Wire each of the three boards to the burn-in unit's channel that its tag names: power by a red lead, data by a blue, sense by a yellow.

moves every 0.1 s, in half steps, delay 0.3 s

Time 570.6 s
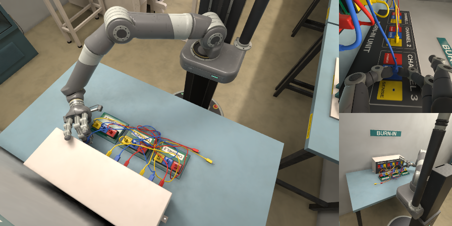C561 R415677317541502409502400499007t500483656i530595677m500513659r470599675e453608403

hold
R495498480
R495498477
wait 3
R499498491
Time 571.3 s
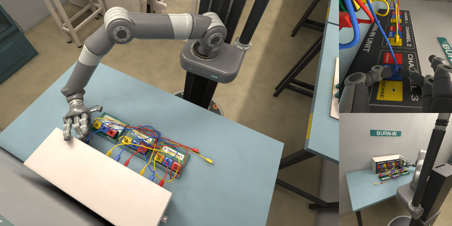C561 R415677316541501409502400499007t500483656i530595677m500513659r470599675e453608403

R501500502t500514493m500476486r500499500
R501500502t500505498m500491496
R503498501t500499500m500500499r500501500
Rt500498500m500502500r500501500
Rt500497499m500503499
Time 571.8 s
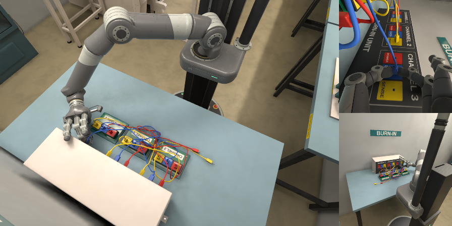C561 R415677316541501409502400499007t500483657i530595677m500513660r470598675e453607404

Rt500496500m500503500
Rt500491501i500515492m500510500r500512493
R500500500t500491501i500522487m500508501r500519488
Rt500495501i500522486r500519487
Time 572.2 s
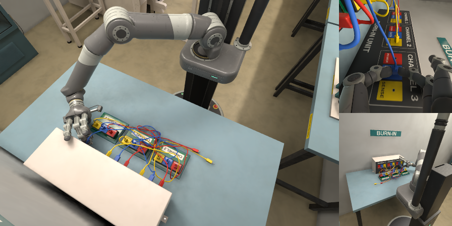C561 R415677316541502409502400499013t500479657i530595677m500516659r470599675e453607404

Rt500499500i500515489r500514489
R501500502t500501500i500510492r500508493
R504500514i500507494r500509492
R505500527
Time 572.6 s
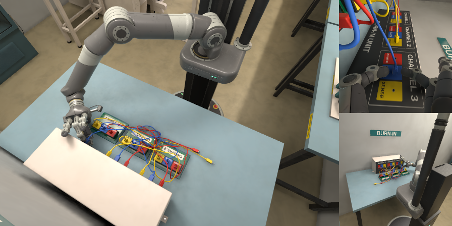C561 R415677316541502409502400499028t500473657i530617663m500523660r470617664e453607404

R501494539r500505496
R494484544r500504496
R491464531i500501499r500502498
R490446515
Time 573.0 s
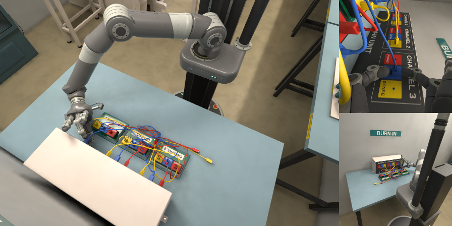C561 R416677322541502409502400499027t500473657i530624658m500523660r470623659e453605407

R492442507
R491446505
R490458506499500498500
R490470506
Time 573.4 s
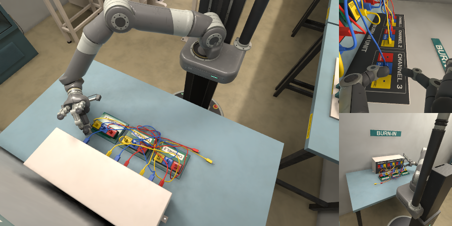C561 R413665327541502409502400499027t500473657i530625657m500523660r470625657e455598410

R494484501
hold
R500500500
hold
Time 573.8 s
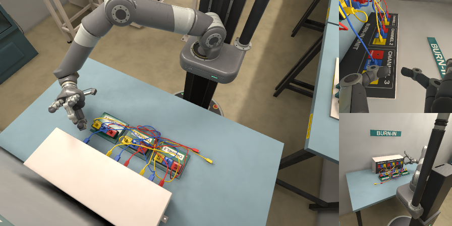C561 R412659328541501409501400499027t500473657i530625657m500523660r470625657e456595412

hold
hold
R503484501505500504500t500501500i500500501m500498499
R505468501510500513500t500504499i500496504m500493497r500496504
R511468498521500527500t500502500i500499501m500497499r500499501
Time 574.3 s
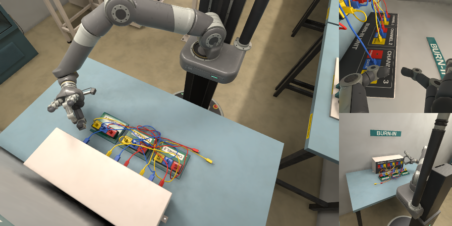C561 R411659328541501409501400499027t500473657i530625657m500523660r470625657e455595412

R512480493533500539500t500505498i500495504m500493497r500495504e561416447
R510486489539498544500t500500501i500502498m500503502r500502498e574418437
R511486487542494547500t500500501m500503502
R511488484542492547500
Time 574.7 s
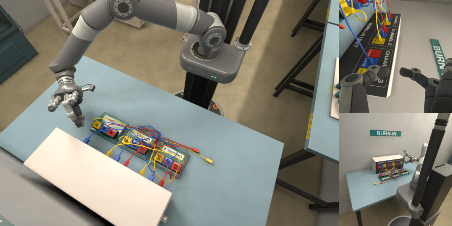C561 R413655327538522410519403484020t500476657i530622659m500519658r470622659e464581406

R514492480544490546500
R515494479546488545500
R517494478547486542500
R515496479547482539500
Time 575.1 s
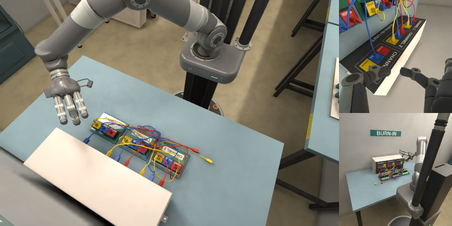C561 R415653324528561426552425459022t500476658i530624657m500521660r470625657e482566393

R511498479549480538500
R510502482548480536500
R511502484547482532500
R508500486542484526500
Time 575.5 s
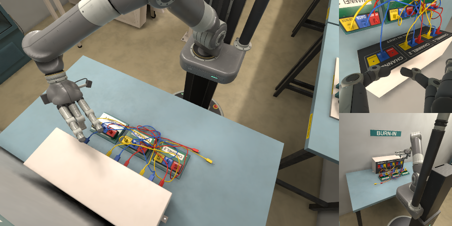C561 R418653321515586451574457448022t500476658i530625657m500522660r470625657e498561381

R504502488535486519500
R503506493523490512500
R504508495514494508500
hold
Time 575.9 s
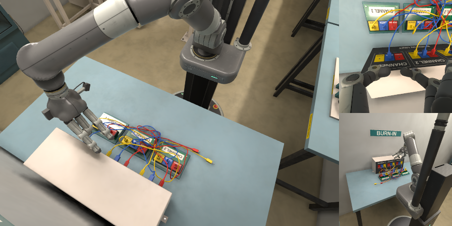C561 R419653319498599485587494452022t500476658i530625657m500522660r470625657e508563370

hold
hold
hold
hold
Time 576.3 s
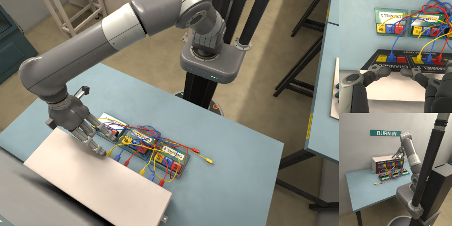C561 R420654318495599491589500454022t500476658i530625657m500522660r470625657e509564368

R507476500
R517456501500496500500
R546460503494482501500
R574480502490466499500
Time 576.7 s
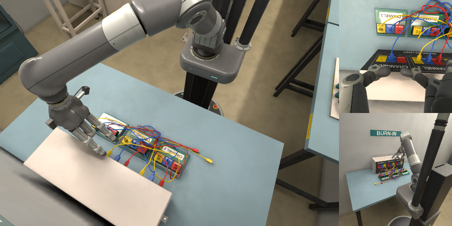C561 R420652318495599491589500454022t500476658i530625657m500522660r470625657e510564368

R591494503490460499500
R595504503492460498500
R603512501495466496500
R608516500497472495500
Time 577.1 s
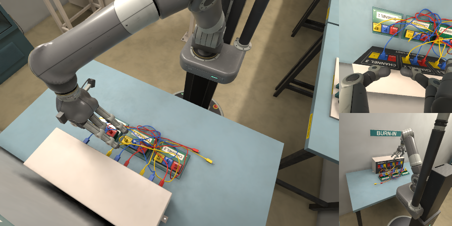C561 R437647319498598483597498478022t500476658i530625657m500522660r470625657e520553376

R610516501499474494500
R609514502499474494500
R607514503499472494500
R607516503499470494500
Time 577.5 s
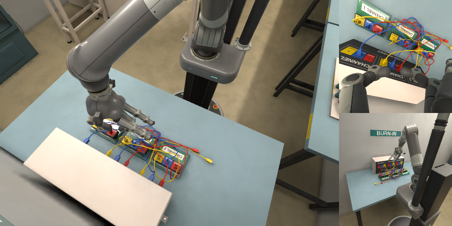C561 R458650319504598480600495498022t500476658i530625657m500522660r470625657e530546386

R606516501499468494500
R605514499498468497500
R605514499498468497500
R604514502498468497500
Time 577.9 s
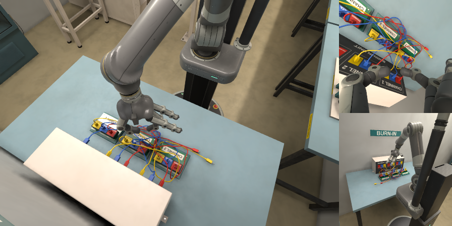C561 R482653319512597481597492521022t500476658i530625657m500522660r470625657e536541395

R599516501496464500500
R594518501495458503500
R587524501496454505500
R579532499496452509500
